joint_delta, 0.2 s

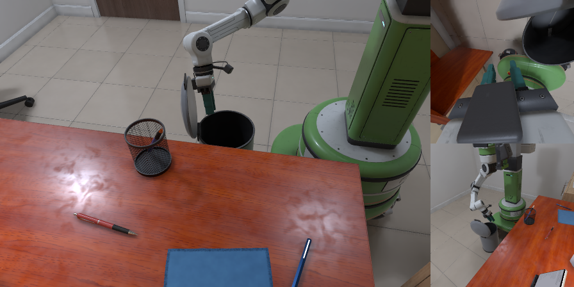R joints 102 53 -137 124 -121 76 -150, 461 55 563, -21 38 -90, 8 -91 -40, 34. Torso joints 265. Camera 245 859 1278, 17 -66 -73, -98 -21 -4

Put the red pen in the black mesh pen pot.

R457457544517556544512500
